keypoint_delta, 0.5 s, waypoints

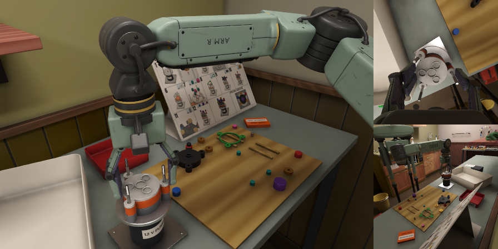R -84 314 367, 0 100 0, 98 0 21, 87. Base. Camera 1237, -1 47 88, 100 2 0

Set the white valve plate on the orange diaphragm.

R500502500485500497515500503
